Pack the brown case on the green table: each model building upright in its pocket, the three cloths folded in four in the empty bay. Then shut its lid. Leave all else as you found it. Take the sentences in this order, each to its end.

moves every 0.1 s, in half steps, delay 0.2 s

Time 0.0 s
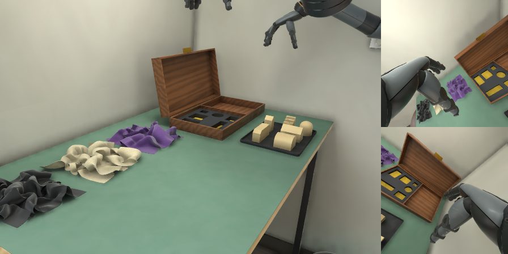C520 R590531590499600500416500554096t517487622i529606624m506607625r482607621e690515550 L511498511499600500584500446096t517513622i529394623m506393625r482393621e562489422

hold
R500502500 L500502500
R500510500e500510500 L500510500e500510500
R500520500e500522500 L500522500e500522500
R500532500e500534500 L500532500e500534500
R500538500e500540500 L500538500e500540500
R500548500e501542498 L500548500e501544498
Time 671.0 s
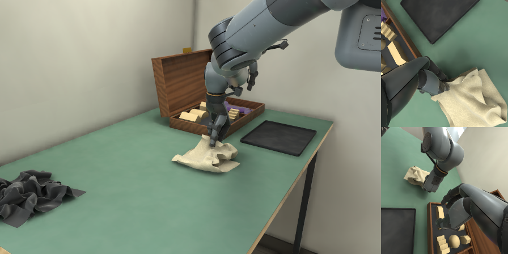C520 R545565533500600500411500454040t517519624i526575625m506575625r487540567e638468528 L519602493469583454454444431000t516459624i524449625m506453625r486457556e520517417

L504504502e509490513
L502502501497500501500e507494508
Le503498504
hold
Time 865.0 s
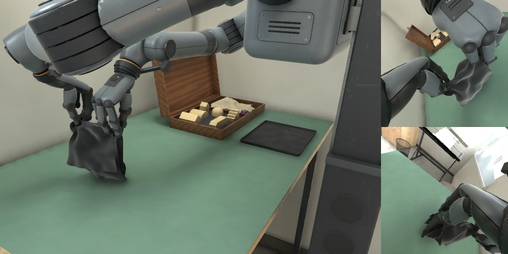C520 R456568430499600499446499416000t517537623i523547624m506547624r486543557e529520517 L427569447500600501446501416000t517458622i524443624m506446623r486457557e461509357

R499468497 L498468499
R501478498 L498478499
R500488500
hold
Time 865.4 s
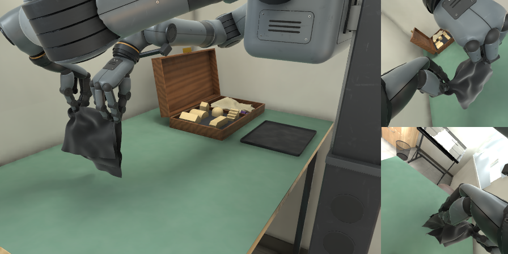C520 R456560429499600500446499416000t517537623i523547624m506547624r486543557e527516519 L427560447500600501446501416000t517458622i524443624m506446623r486457557e461505356

hold
hold
hold
hold
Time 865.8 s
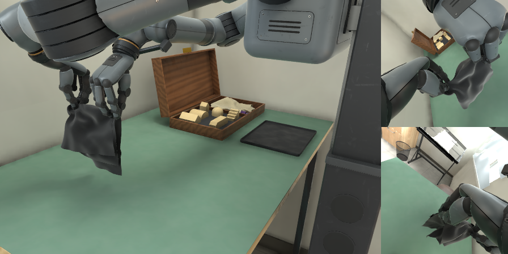C520 R456558429499600499446499416000t517537623i523547624m506547624r486543557e526516519 L426559447501600501446501416000t517458622i524443624m506446623r486457557e460505356

hold
hold
hold
hold
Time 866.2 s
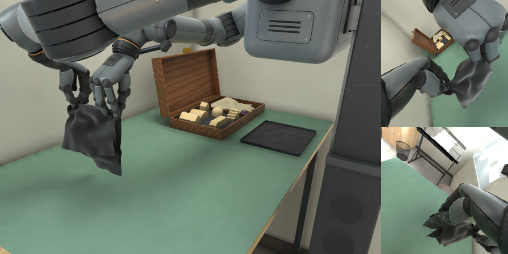C520 R456558429499600499446499416000t517537623i523547624m506547624r486543557e526516519 L426559447501600501446501416000t517458622i524443624m506446623r486457557e460505356

hold
hold
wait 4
R503504499 L500504500
R501510498 L500508500
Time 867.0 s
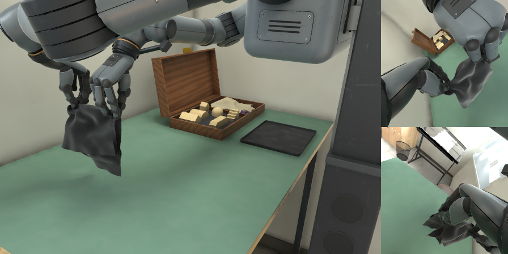C520 R456558429499600499446499416000t517537623i523547624m506547624r486543557e527516519 L426559447501600501446501416000t517458622i524443624m506446623r486457557e460505356

R500516500 L501516498
R500520500 L499520497
R499524497 L498524499
R499528497 L500528500
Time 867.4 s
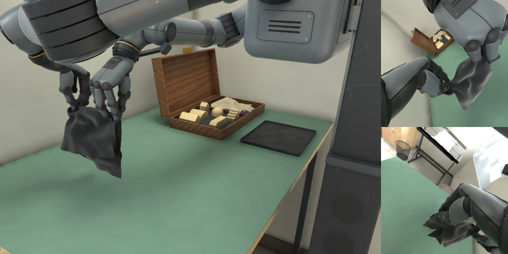C520 R456560429499600500446499416000t517537623i523547624m506547624r486543557e527517518 L426561447500600501446501416000t517458622i524443624m506446623r486457557e461506356

R502532501 L502532501
R505532504 L503532504
R511526514 L510524516
R518518528 L518516528
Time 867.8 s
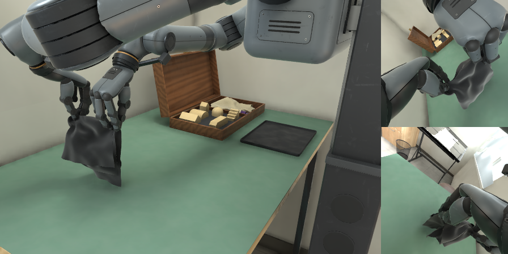C520 R456566429500600499446499416000t517537623i523547624m506547624r486543557e528519517 L426567447501600501446501416000t517458622i524443624m506446623r486457557e461508357

R525512536 L522510537
R528508540 L526508539e494506517
R528508540 L528508540
R524508538 L524508538
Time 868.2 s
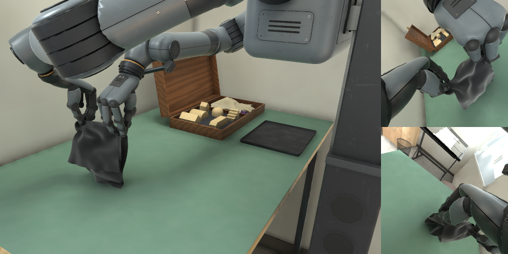C520 R459571434499600499446499416000t517537623i523547624m506547624r486543557e532521521 L429572452501600500446501416000t517458622i524443624m506446623r486457557e461511360

R524508538499500497500 L523508540
R525510541 L523508540
R525510541 L526508539
R526510539 L526508539
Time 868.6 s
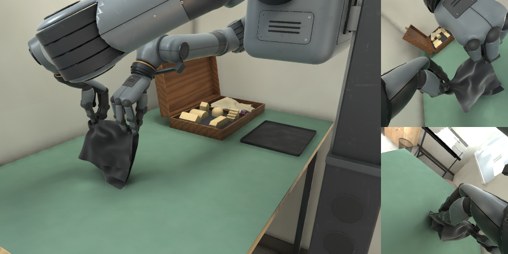C520 R464573442499600499446499416000t517537623i523547624m506547624r486543557e539521528 L435574460501600500446501416000t517458622i524443624m506446623r486457557e460513365

R525512536 L524512538
R523516535 L522516537
R523520535 L521520534
R523522535 L521522534
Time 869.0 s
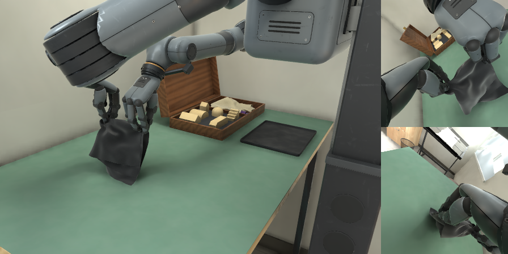C520 R470575451500600499446499416000t517537623i523547624m506547624r486543557e547520534 L440576469501600500446501416000t517458622i524443624m506446623r486457557e460516370

R523522535 L523522535
R525522536 L523520535
R523522535 L521520534
R523522535 L523522535
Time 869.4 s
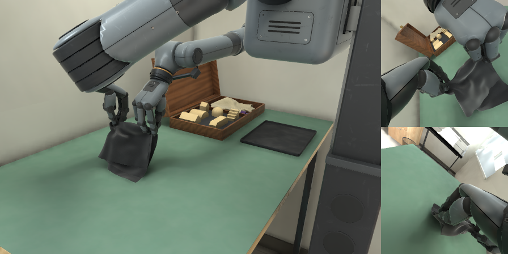C520 R474580459500600499446499416000t517537623i523547624m506547624r486543557e554520538 L445581477501600500446501416000t517458622i524443624m506446623r486457557e461520377

R523522535 L523522535
R524524533 L521524534
R522524533 L520524534
R522526533 L520524534501500503500
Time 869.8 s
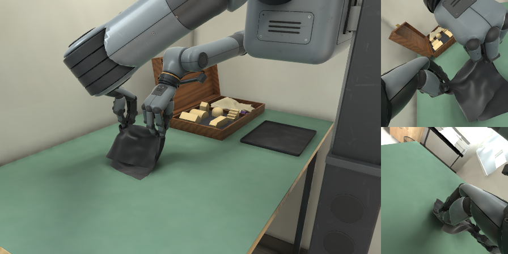C520 R479585467500600499446499416000t517537623i523547624m506547624r486543557e561518541 L450586484501600500446501416000t517458622i524443624m506446623r486457557e462523383

R522528533 L520526532
R522528533 L520526532
R521524530 L519526529
R519522526 L518524528
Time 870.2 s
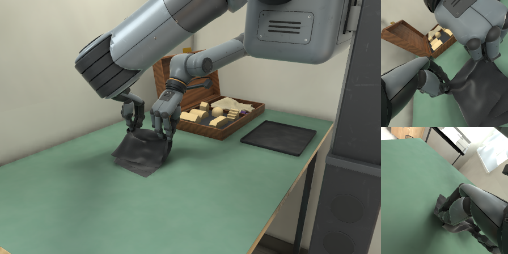C520 R484590474500600499446499416000t517537623i523547624m506547624r486543557e567517544 L454591492500600500446500416000t517458622i524443624m506446623r486457557e464525390

R517520526 L515520525
R516516523 L514514522
R512512521 L513512519
R510510516 L510510516
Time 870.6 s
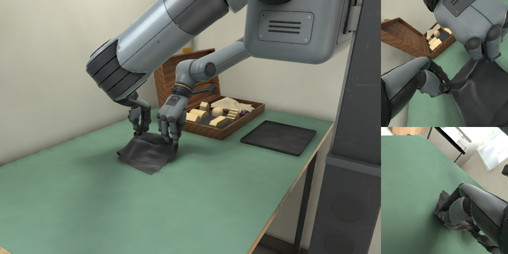C520 R488595480500600499446499416000t517537623i523547624m506547624r486543557e571516545 L458597498500600500446500416000t517458622i524443624m506446623r486457557e466527396

R509508513 L507506512
R506506510 L505504509
R505504504 L504502506
hold
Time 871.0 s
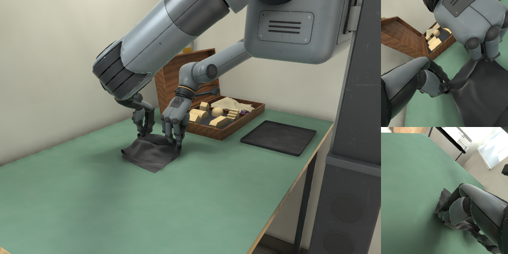C520 R490598484500600499446499416000t517537623i523547624m506547624r486543557e573515546 L461599501500600500446500416000t517458622i524443624m506446623r486457557e468528400

hold
hold
R504498506 L505500504
R507498512 L507500512
R513498519 L513500519
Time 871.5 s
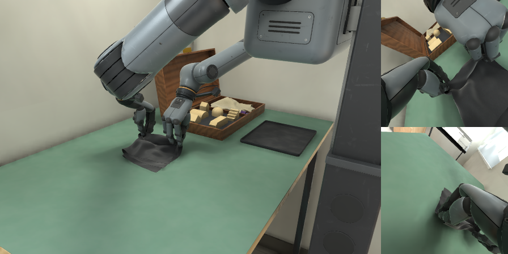C520 R491598484500600499446499416000t517537623i523547624m506547624r486543557e574515546 L461599502500600500446500416000t517458622i524443624m506446623r486457557e468528401

R515500525 L516500523e501494521
R516500527 L519498526
R516500527 L517498526
R516500527 L518500524
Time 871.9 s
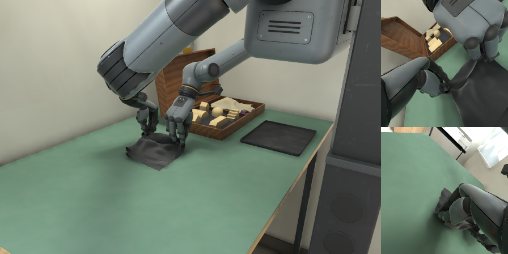C520 R493598488500600499446499416000t517537623i523547624m506547624r486543557e576512547 L464599506500600500446500416000t517458622i524443624m506446623r486457557e469528404

R515500525 L518500524
R512500521 L515500520
R510498516e506484507 L511498514
R506498507 L506498507
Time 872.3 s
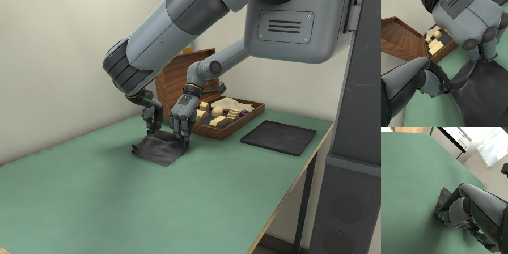C520 R496598494500600499446499416000t517537623i523547624m506547624r486543557e579509549 L467599511500600500446500416000t517458622i524443624m506446623r486457557e470528409

hold
R500500500
hold
L500502500
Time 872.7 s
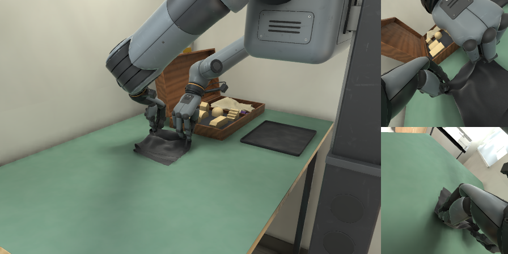C520 R498598496500600499447499416000t517537623i523547624m506547624r486543557e580507550 L469599513500600500446500416000t517458622i524443624m506446623r486457557e471528411

R503506504 L503506504
R506514507 L506512510
R506518510 L507516512
R507518512 L508518511
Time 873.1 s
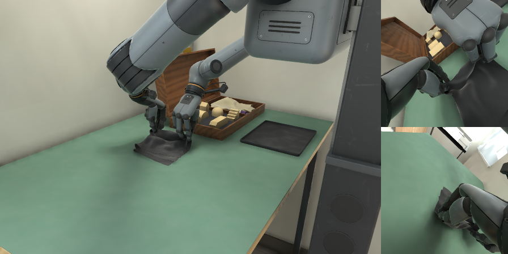C520 R498599497500600499447499415000t517537623i523547624m506547624r486543557e580507550 L469600514500600501446500416000t517458622i524443624m506446623r486457557e471528411

R508516511 L508516511
R507514508 L506514510
L504508506
hold
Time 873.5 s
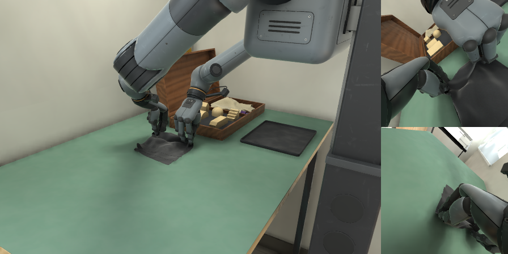C520 R499603499500600499447499415000t517537623i523547624m506547624r486543557e581508550 L471604517500600500446500416000t517458622i524443624m506446623r486457557e474528415

R500500500
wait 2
Rt503527488m500488492 Li499514495m500510495
Rt502518494i500496498m500496496r500499502 Lt502487494i499508497m500504497r500501502
Rt500498499i501512501m500513500r500498506 Lt500505499i500496499m500493500r500502506
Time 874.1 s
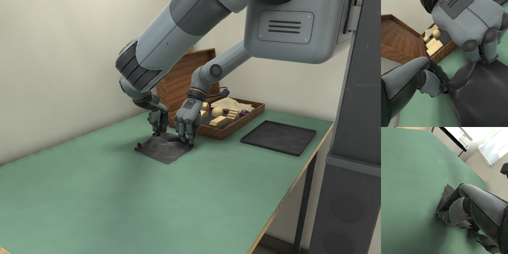C520 R499603499500600499447499415000t517537623i523547624m506547624r486543557e581508549 L471604517500600501446500416000t517458622i524443624m506446623r486457557e475528416

Rt500484501i502524501m500521501r500499507 Lt499517501i501488500m500485501r500501506
Rt500482501i502523500m500518500r500499506 Lt499520502i501486501m500484502r500501506
Rt500485501m500515500r500499505 Li501490501r500501505
R500500500t500495500 Lt500507501m500496501
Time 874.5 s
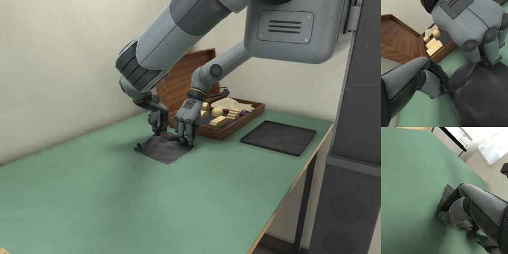C520 R500603499500600499447499416006t517535623i524557625m506557624r487541562e581508549 L471604517500600501446500416006t517462622i525439624m506440623r487459562e475528416

Ri500501500 Lt500501500r500500502
hold
hold
hold
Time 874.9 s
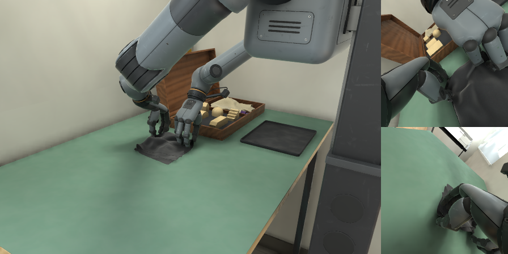C520 R500604499500600499446499416035t517521624i526573625m506572624r487540566e581508549 L471604517500600501446500416031t517477624i526430625m506429625r487460566e475528416

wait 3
R500494500 L503494504
R500486500 L506488510
R500476500 L508478511
R500470500 L507468508
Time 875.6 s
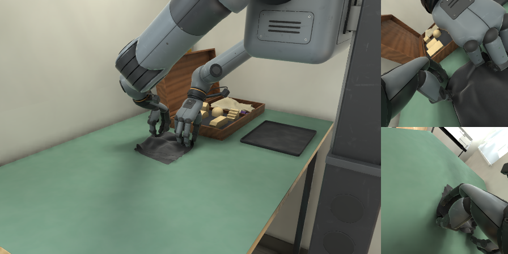C520 R500603499500600499447499415035t517521624i526572625m506572624r487540567e581508550 L472604518500600501446500416030t517476623i526430625m506430625r487460567e475528416

R501462498 L503456499
R504460497 L501450489
R514462498 L499458475
R525466499 L498470466
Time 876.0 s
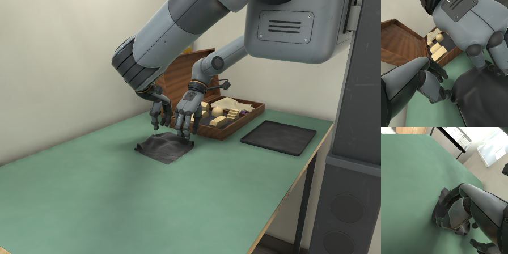C520 R500596499500600499447499416035t517521624i526572625m506572624r487540567e582504551 L473596519500600501446500416030t517476623i526430625m506430625r487460567e473527415

R531470499 L499482455
R534472498 L499492446
R536472499 L498498444
R534472498500500500500 L498498444
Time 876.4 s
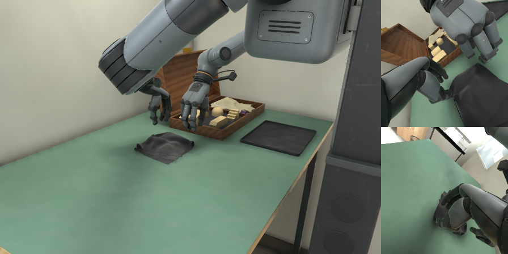C520 R505588499500600499447499416035t517521624i526572625m506572624r487540567e588498552 L473590510500600501446501416030t517476623i526430625m506430625r487460567e469527406

R534472498 L499496442
R536472499 L499496442e491494445
R538474500 L498498444
R539476501 L498498444
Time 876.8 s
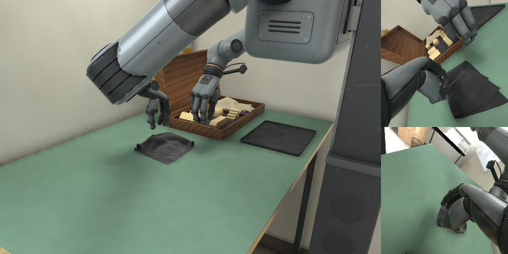C520 R513582499500600499446499416035t517521624i526572625m506572624r487540567e594491553 L472589498500600501446500416030t517476623i526430625m506430625r487460567e467529393

R539476501 L498496444
R536478499e531472490 L497496445
R522486491498496499500e538514485 L498498462
R513494491e548550478 L499500478
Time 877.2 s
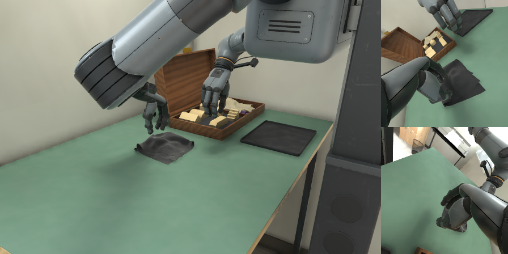C520 R521577499499600499447499416035t517521624i526572625m506572624r487540567e601482552 L472588485500600501446501416030t517476623i526430625m506430625r487460567e466527381

R511494501e557562469 L500500487
R510494502500500500500e558570461 L499500488
R510496498e554578455 L500500487
R508496497e552592441 L501500485
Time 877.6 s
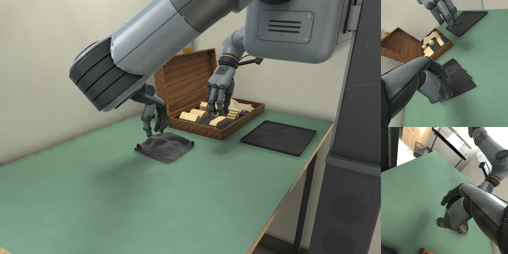C520 R525574499499600498448498415035t517521624i526572625m506572624r487540567e611489547 L471588480500600501446500416030t517476623i526430625m506430625r487460567e466526375

R503492495501496503500e550628408 L499498484
R509494500500498500500e543650372 L501498485
R513498506502504496500e523604396 L501500489
Re506540454
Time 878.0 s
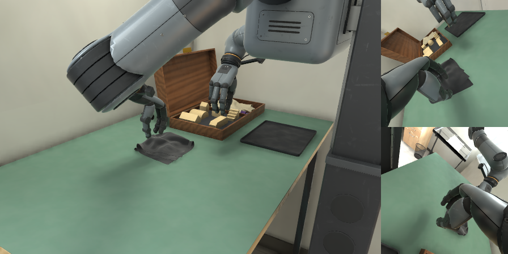C520 R526573499498600498448498414035t517521624i526572625m506572624r487540567e623510533 L471588477500600501446500416030t517476623i526430625m506430625r487460567e467525372

hold
R497500501
hold
hold
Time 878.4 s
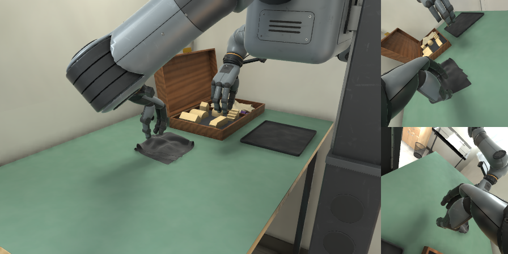C520 R528573500500600499446499416035t517521624i526572625m506572624r487540567e626523519 L471588476500600501446500416030t517476623i526430625m506430625r487460567e467525370

L505504498497498501500
L510510498495498502500
L515518496491500505500
L519524493490500506500
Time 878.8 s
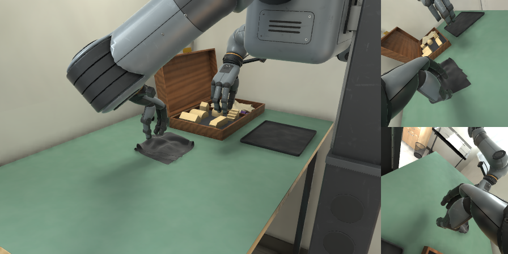C520 R528573500500600500446499416035t517521624i526572625m506572624r487540567e626523519 L472589476499600499447499415030t517476623i526430625m506430625r487460567e467525371

L520526494490500506500
L523526493490500506500
L521526492488500507500
L520528494489500506500
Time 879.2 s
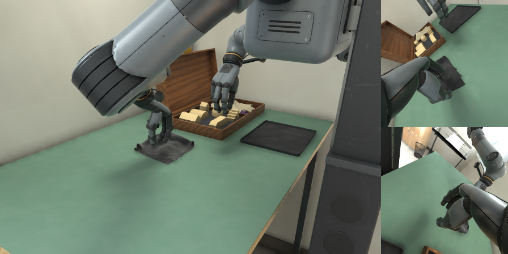C520 R528573500500600499446499416035t517521624i526572625m506572624r487540567e626523519 L476594475495600492447491416030t517476623i526430625m506430625r487460567e468527372

L512530497494500504500
L508532497
L503528499499500502500
L501520498
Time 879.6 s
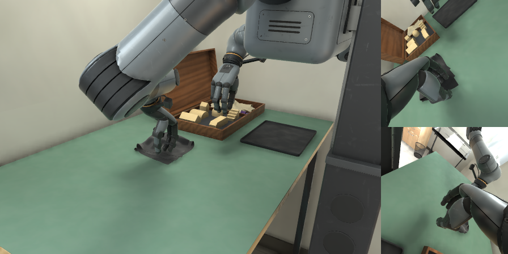C520 R528573500500600499446499416035t517521624i526572625m506572624r487540567e626523519 L479600473492599485448483416030t517476623i526430625m506430625r487460567e470530375

L500510500
hold
hold
hold
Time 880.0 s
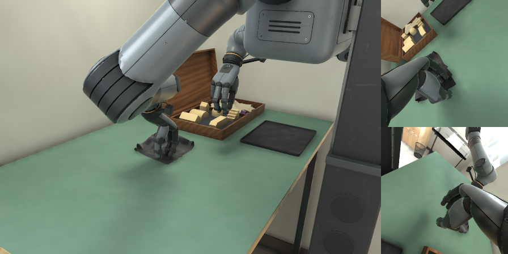C520 R528573500500600499446499416035t517521624i526572625m506572624r487540567e626523519 L480604473491598485448482417030t517476623i526430625m506430625r487460567e471531376

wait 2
L500502500
hold
L500502500
L500502500
L500504500
hold
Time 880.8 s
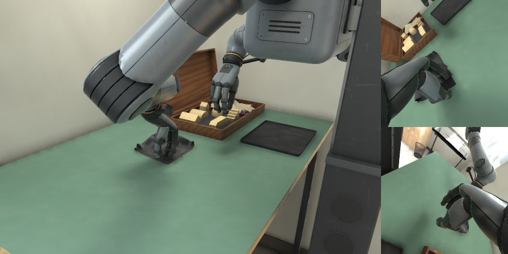C520 R528573500500600499446499416035t517521624i526572625m506572624r487540567e626523519 L479605473491598485448482417030t517476623i526430625m506430625r487460567e471531376

L500502500
L501502498
L497502496
L493502492
